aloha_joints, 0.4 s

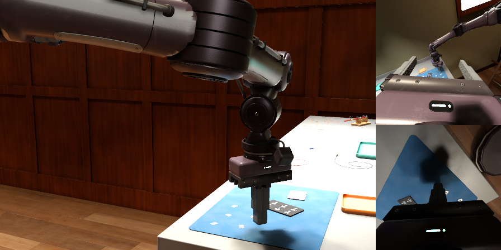R joints 75 49 -83 62 -79 -7 47, 565 -389 30, 4 -1 -100, -81 58 -3, 0. L joints 74 54 -63 96 -33 53 -131, 520 45 401, -10 -99 -7, -92 12 -38, 110. Torso joints 766. Camera -146 -679 340, 83 53 -17, 54 -84 0
[1.292, 0.946, -1.095, 1.679, -0.572, 0.925, -2.294, 1.00, 1.304, 0.863, -1.449, 1.090, -1.379, -0.129, 0.826, 0.00, 0.766]

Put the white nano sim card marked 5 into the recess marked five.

[1.292, 0.946, -1.095, 1.678, -0.572, 0.925, -2.294, 1.00, 1.293, 0.797, -1.341, 0.981, -1.370, -0.225, 1.382, 0.00, 0.766]
